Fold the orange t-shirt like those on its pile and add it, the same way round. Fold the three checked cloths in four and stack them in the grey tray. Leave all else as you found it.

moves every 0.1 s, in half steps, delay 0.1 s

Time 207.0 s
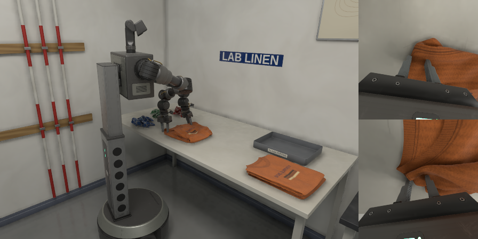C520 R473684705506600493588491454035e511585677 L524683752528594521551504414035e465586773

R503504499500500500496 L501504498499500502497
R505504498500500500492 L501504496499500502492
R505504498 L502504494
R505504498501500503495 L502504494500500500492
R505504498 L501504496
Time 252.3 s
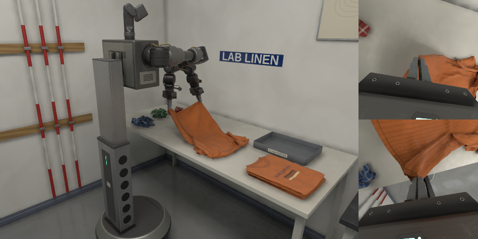C520 R483628681499600495565497424002e534532668 L544628736534591526566497425005e467539732

R522438474491496501500 L535438487500502494500
R522440474 L537438486499502496500
R522444476494498500500e514436480 L533444486499502496500
R518454479494498500500e504432484 L528452487498502495500
R514466484494498500500e502444488 L518466492
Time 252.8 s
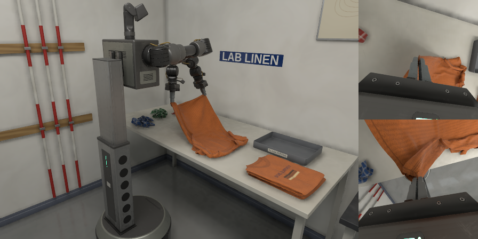C520 R489613675499599489567493426002e539516662 L553613733538589524564493424005e470530728

R508478490496498501500 L511476498
R504488495 L506488500
hold
hold
hold
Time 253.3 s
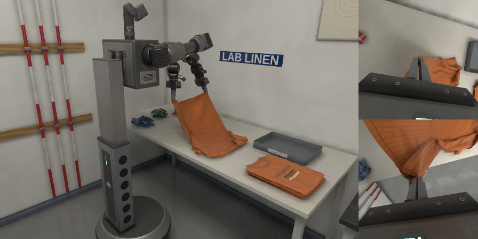C520 R490610673499599487567491426002e539511661 L555610732539589524564492424005e470529726

hold
hold
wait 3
R501494496 L503494497501502498500
R504488495498500499500 L506488496
R509476488496500499500 L514474492499502496500
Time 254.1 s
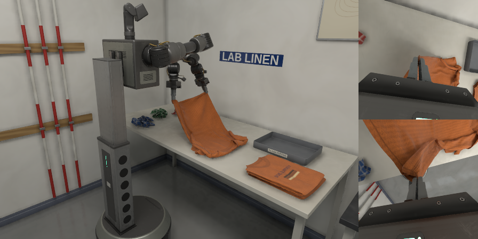C520 R490609673499599487567491426002e539511661 L555609732540589523563492423005e470529727

R513464483494498500500 L519464490498502493500
R519452477492498499500 L526450486497504490500
R522444474490498498500 L530444483496506488500
R523440472488500498500 L532440482496506488500
R521440472487498500500 L532440482496506488500
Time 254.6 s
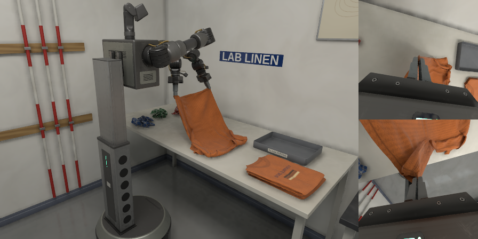C520 R494599669500598482568487428002e541504656 L560599729546586520560486421005e470524726

R521440472487498500500 L534438483496506488500
R523440472488498498500 L533440480496506488500
R523438472488500498500e499444463 L533438480496508488500
R523440472486498497500e487430465 L531438479496508488500
R524440470484498496500e478424466 L531436479496508488500
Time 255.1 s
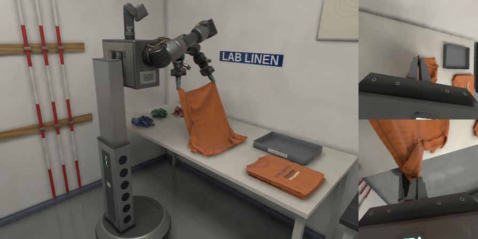C520 R499585662501596473568480430002e543492648 L568585725555582515554478419005e470518725

R522438470484496496500e477430470 L532436478495508485500
R522438470484496496500 L530440477495508485500
R522440470482496496500e474442473 L531440479495508485500
R520446473485498494500e464440476 L528446481496508488500
R517454476487498495500e467448479 L523454483495506490500
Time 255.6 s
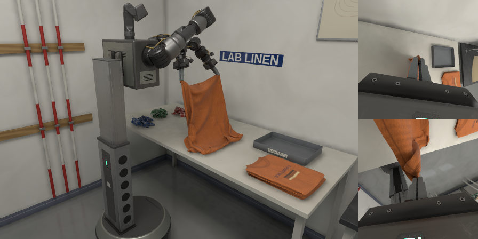C520 R505570654505592460569468435002e536473639 L576570719565576507545469417005e470512723

R512466485491498497500 L516464487496504492500
R508478490 L510476491498504495500
R504488495496500499500 L506490496
hold
hold
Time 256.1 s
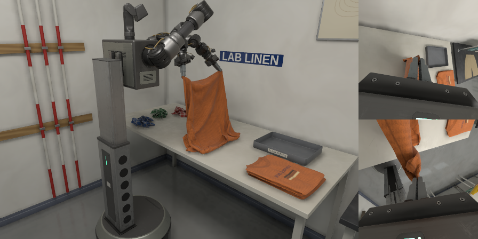C520 R507565652507590456569464437002e533469637 L579565717568573504542466416005e470511722

hold
hold
L498498499
hold
hold
hold
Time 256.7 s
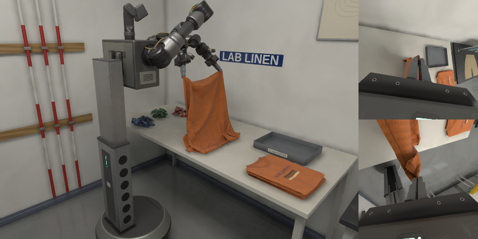C520 R507565652507590456569464437002e533469637 L579565717568573504542466416005e470511722

hold
L498498499
hold
R500498500 L497496501
R503492499498498499500 L497492501
R507484494497496501500 L495484502498498499500
R510470489496492501500e485474482 L490470503496498499500
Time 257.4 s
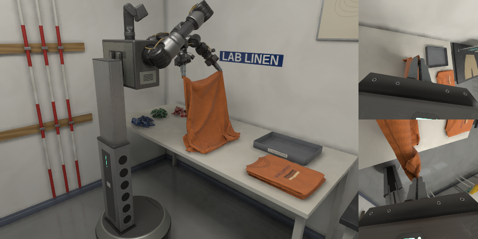C520 R508564652507589456570464438002e533468637 L578564717568573504542465416005e470510723

R517458483493488502500e471454470 L488456504494498498500
R520444480493486502500e456442463 L483442505492498497500
R521436478491484501500e459444460 L481436506491498497500
R523432477491484501500e461450460 L481432506491498497500
R525434477491484501500e447446464 L483434506491498497500
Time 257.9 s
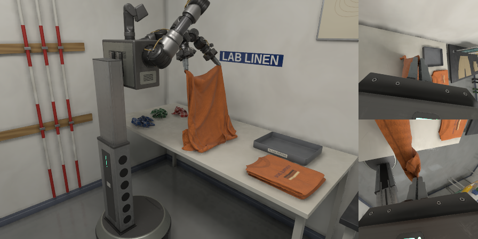C520 R512552647510587452576462447002e527459630 L575552718569572501543460419005e466504727

R528436476491484501500e437446462 L483436506491496497500
R527438478491484501500e440452467 L485438507491496497500e478462513
R522442480491486501500 L483442505491498497500
R516452485493488502500 L486452503492498497500
R513468488496490501500 L490468503
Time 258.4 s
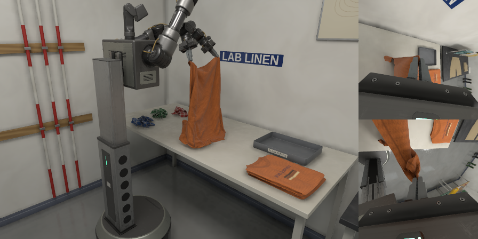C520 R518537642515584448583461460002e513447621 L571537720571570497544453424005e461495731

R509482493 L497482503
R505492498498498499500
hold
hold
hold
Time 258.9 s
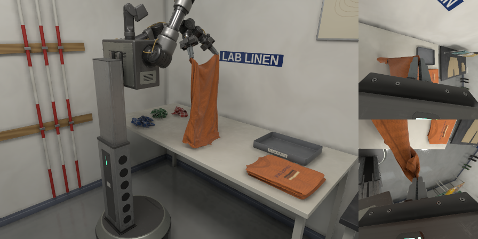C520 R519535641516584448584460463002e511446620 L571535720571570497544452424005e460493731

hold
hold
hold
B500500498
B500500490
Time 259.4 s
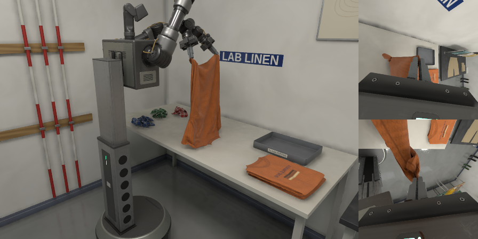C520 R519535641517584448584460463002e511446620 L571535720571570497544452424005e460493731

B500500477
R499500496 L499498496 B500500463
L503498492 B500500451
L503498491500500500500 B500500440
B500500432
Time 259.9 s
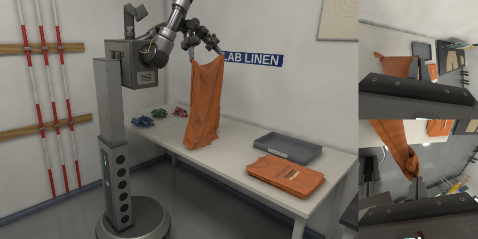C520 R519535629510583446579460453002e510446611 L580535702571570489535452420005e469493726

L502500494 B500500426
B501500422
B501500418
R498498499 L497498501 B501500418
B500500420
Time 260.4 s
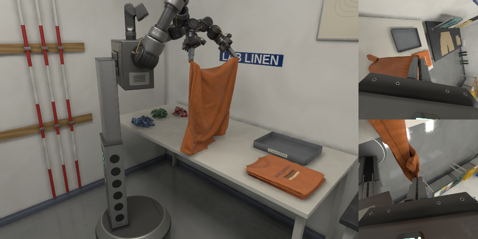C520 R515535598494584445562460432002e499446582 L594535649564570468510452413005e497494704

B500500425
B500500432
B501500440
L498498506 B501500451
B501500463
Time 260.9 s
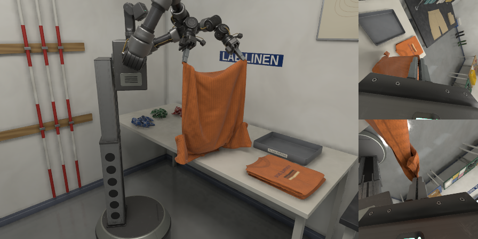C520 R505535575482584448544460420002e486446564 L593535607555570455489452413005e512494683

L502500507 B500500476
R501500504 L500498506 B500500489
R501500504 L499498508
hold
R501498504
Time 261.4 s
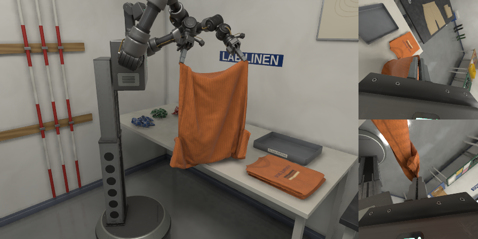C520 R502535572479584449541460418002e483446561 L592535600553570452485452414005e515493679

hold
hold
hold
hold
hold
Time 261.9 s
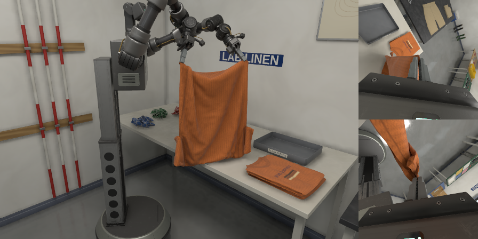C520 R503535572479584449541460418002e483446561 L593535600553570452485452414005e515494679

hold
hold
hold
hold
hold
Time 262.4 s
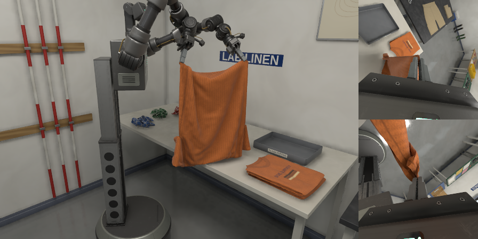C520 R503535572479584449541460418002e483446561 L593535600553570452486452414005e515494679

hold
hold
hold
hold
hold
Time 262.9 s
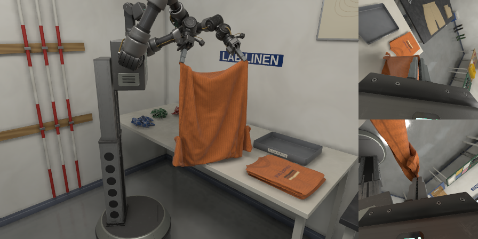C520 R503535572479584449541460418002e483446561 L593535600553570452486452414005e515494679

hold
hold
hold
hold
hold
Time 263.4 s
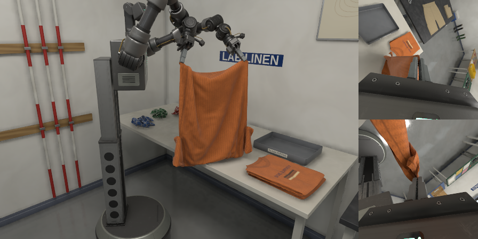C520 R503535572479584449541460418002e483446561 L593535600553570452486452414005e515494679

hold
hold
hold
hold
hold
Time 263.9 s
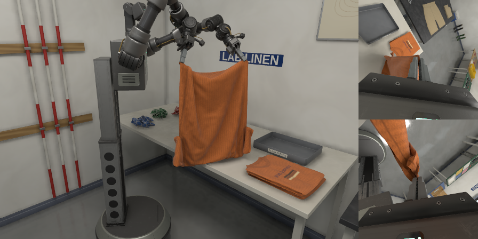C520 R503535572479584449541460418002e483446561 L593535600553570452486452414005e515494679

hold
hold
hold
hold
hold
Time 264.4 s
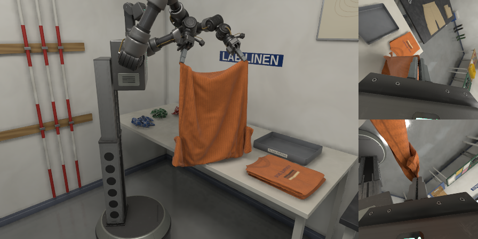C520 R503535572479584449541460418002e483446561 L593535600553570452486452414005e515494679

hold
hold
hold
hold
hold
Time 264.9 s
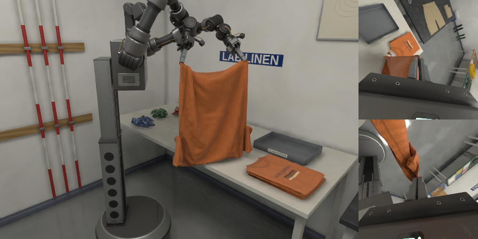C520 R503535572479584449541460418002e483446561 L593535600553570452486452414005e515494679

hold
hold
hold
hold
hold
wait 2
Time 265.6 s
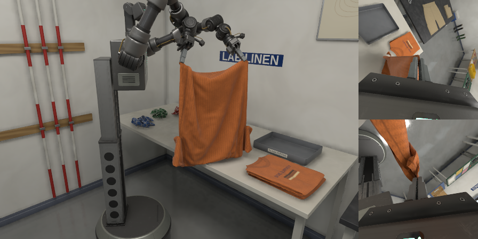C520 R503535572479584449541460418002e483446561 L593535600553570452486452414005e515494679

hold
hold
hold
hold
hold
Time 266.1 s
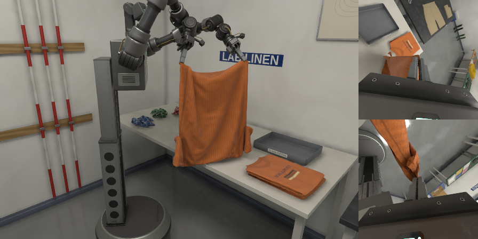C520 R503535572479584449541460418002e483446561 L593535600553570452486452414005e515494679

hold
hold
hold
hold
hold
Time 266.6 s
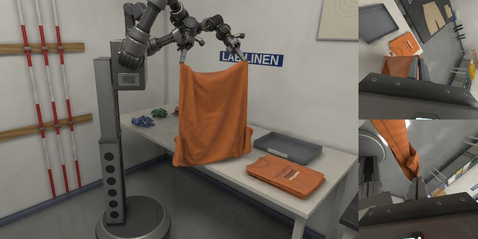C520 R503535572479584449541460418002e483446561 L593535600553570452486452414005e515494679

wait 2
R502496501499500497500 L501494503501498498500
R507488505500498494500 L505488508501498496500
R514478507500494487500e465482515 L512478515504494495500
R519468511501492481500e444472524 L517468523505492491500
R527458514499488474500e437470528 L521456529509490488500
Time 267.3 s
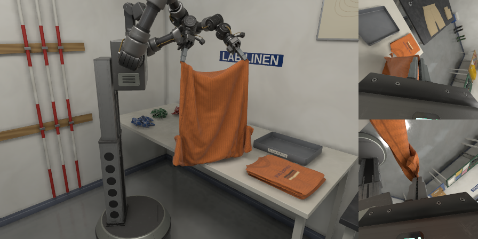C520 R505532573485584449541458419002e478443564 L594532602556570454487453413005e514491679

R532452516498486470500 L525450537509488486500
R538450518498486470500 L528448540509486486500
R541452517498486470500 L530452541509486486500
R543454518498486470500 L532454541510486484500
R544456518499486468500 L533456544510486484500
